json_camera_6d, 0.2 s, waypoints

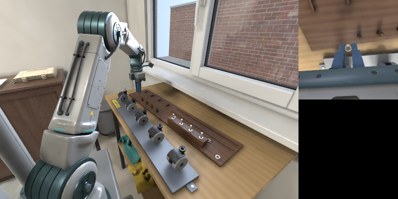R -64 -54 822, 3 89 46, 49 39 -78, 13. Camera 407, -3 -88 -47
{"arm": {"position": [-0.064, -0.054, 0.822], "rotation": [0.873, -0.250, 0.419, 0.487, 0.392, -0.781], "gripper": 0.013}}

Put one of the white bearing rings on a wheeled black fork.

{"arm": {"position": [-0.067, -0.051, 0.770], "rotation": [0.873, -0.249, 0.419, 0.486, 0.393, -0.781], "gripper": 0.000}}
